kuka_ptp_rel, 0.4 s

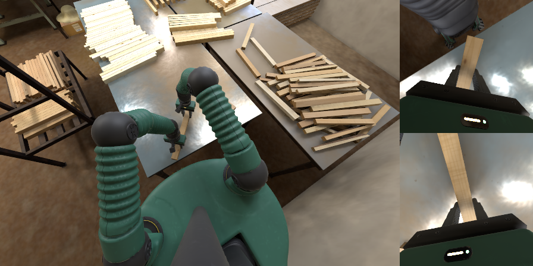R joints -1 60 -3 86 5 34 38, 554 -208 52, 0 1 -100, 68 73 1, 36. L joints -26 53 14 106 -28 24 18, 393 -58 53, 0 0 -100, 68 73 0, 36. Torso joints 627. Base. Head -30 66. Camera 87 -32 890, 34 -20 -92, -51 -86 0

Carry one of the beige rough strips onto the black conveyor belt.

R: PTP_REL {A1 -4.06, A2 -12.53, A3 -4.19, A4 10.38, A5 3.59, A6 2.55, A7 11.26}
R: GRIP(0.0)
L: PTP_REL {A1 12.69, A2 -10.34, A3 8.61, A4 5.29, A5 -0.96, A6 7.28, A7 -18.23}
L: GRIP(25.6)
